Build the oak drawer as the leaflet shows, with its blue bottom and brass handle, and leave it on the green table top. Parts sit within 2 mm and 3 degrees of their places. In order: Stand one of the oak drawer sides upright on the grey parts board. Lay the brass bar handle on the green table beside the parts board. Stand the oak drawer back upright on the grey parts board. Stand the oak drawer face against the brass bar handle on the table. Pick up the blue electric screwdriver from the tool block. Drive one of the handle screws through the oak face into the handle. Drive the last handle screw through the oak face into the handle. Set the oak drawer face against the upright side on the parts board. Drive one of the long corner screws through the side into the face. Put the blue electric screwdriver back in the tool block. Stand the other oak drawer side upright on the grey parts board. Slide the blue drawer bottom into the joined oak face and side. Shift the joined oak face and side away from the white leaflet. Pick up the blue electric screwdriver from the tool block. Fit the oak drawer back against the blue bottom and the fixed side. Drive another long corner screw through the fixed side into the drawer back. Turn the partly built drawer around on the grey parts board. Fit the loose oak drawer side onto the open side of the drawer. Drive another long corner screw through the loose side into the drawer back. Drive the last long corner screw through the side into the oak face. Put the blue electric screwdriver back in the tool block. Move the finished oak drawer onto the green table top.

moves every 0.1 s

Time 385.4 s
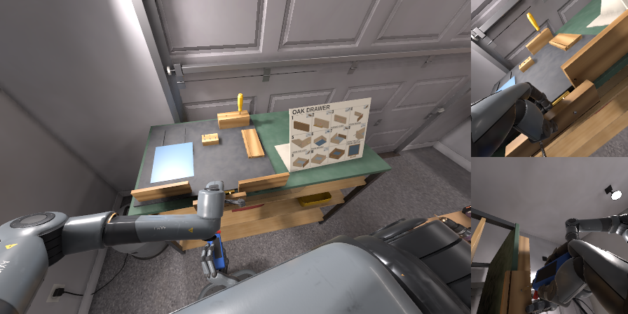C549 R477662287482490598421442480036t517520623i526571625m506575624r486567621e571622264 L480653328501600498514498401011t517467623i525439624m506439624r486440621e400585273

R498499504m499481493r498500500
R498498504m499481493r498500500
R498498504m499482493r498500500
R499497504m499482493r498499500
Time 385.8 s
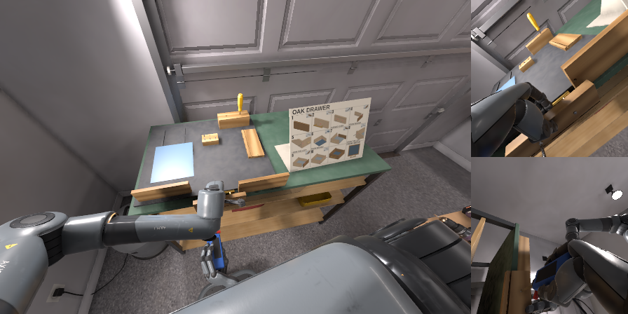C549 R477662287482491598421442480036t517520623i526571625m506575624r486568622e571622264 L480653328501600498514498401011t517467623i525439624m506439624r486440621e400585273

Rm499482493r498499500
R500497504m499482493r498499500
Rm499482493r498500500
R500499504m499482493r498500500
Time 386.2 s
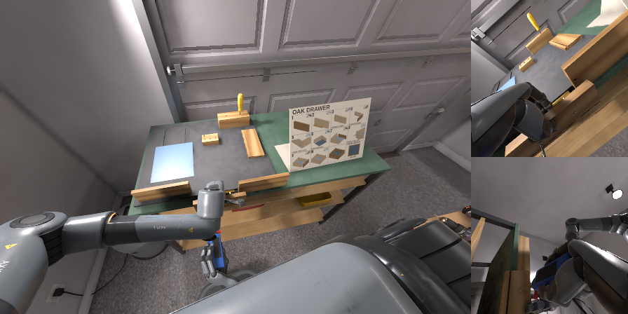C549 R477661287482491598421442480036t517520623i526571625m506575624r486568622e572622264 L480653328501600498514498401011t517467623i525439624m506439624r486440621e400585273

R500500504m499482493r498500500 Lt508458476m500512495r499506498
R500501504m499482493r498500500
Rm499482493r498499500
Rm499482493r498499500
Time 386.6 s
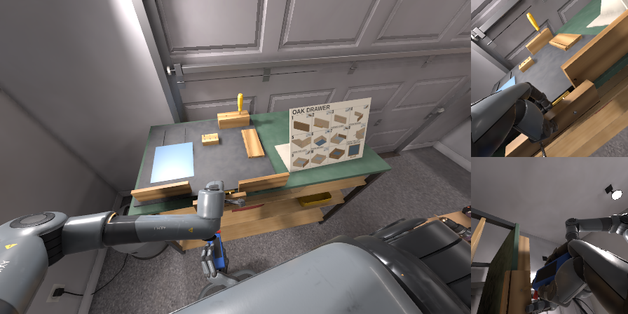C549 R477662287482491598421442480036t517520623i526571625m506575624r486568622e572622264 L480653328501600498514498401011t517467623i525438624m506439625r486440621e400585273

Rm499482493r498499500
Rt505544482m499482493r498500500
Rm499482493r498500500
Rm499482493r498500500
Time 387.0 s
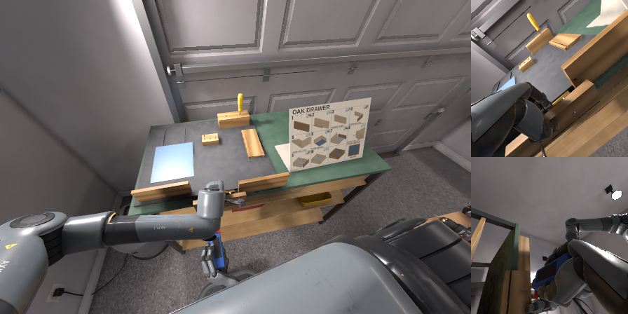C549 R477662287482491598421442480036t517520623i526571625m506575624r486568622e572622264 L480653328501600498514498401011t517467623i525438624m506439625r486440621e400585273

R499499504m499481493r498499500
Rm499481493r498499500
Rm499481493r498499500
Rm499482493r498500500
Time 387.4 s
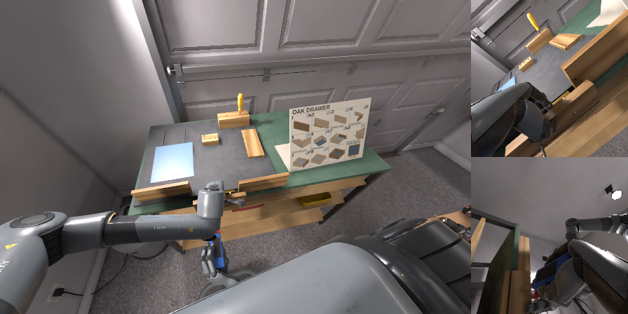C549 R477662287482491598421442480036t517520623i526571625m506575624r486568622e572622264 L480653328501600498514498401011t517467623i525438624m506439625r486440621e400585273

Rm499482493r498500500
Rm499481493r498500500
Rm499481493r498499500
Rm499482493r498499500
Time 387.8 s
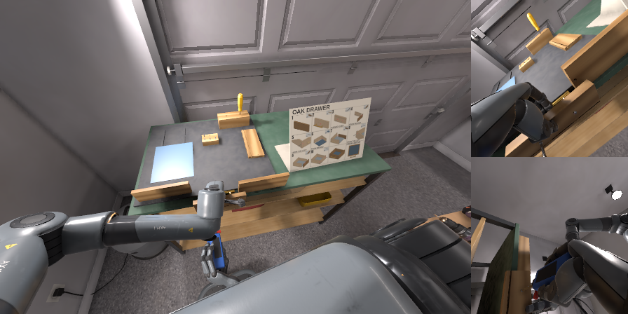C549 R477662287482491598421442480036t517520623i526571625m506575624r486568622e572622264 L480653328501600498514498401011t517467623i525438624m506439625r486440621e400585273

R500499505m499482493r498499500
Rm499481493r498499500
R499499504m499481493r498499500
R499499504m499481493r498500500
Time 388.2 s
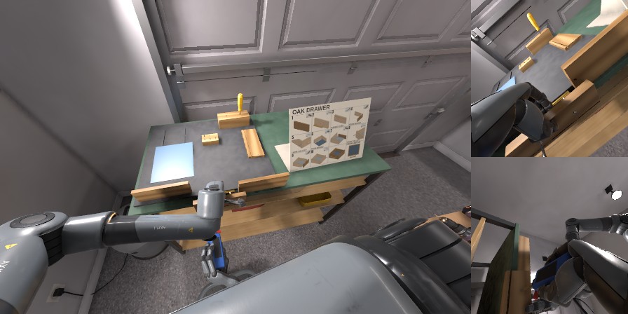C549 R477662287482491598421442480036t517520623i526571625m506575624r486567622e572622264 L480653328501600498514498401011t517467623i525438624m506439625r486440621e400585273

Rm499482493r498500500
Rm499482493r498500499
Rm499482494r498499499
Rm499482494r498499500
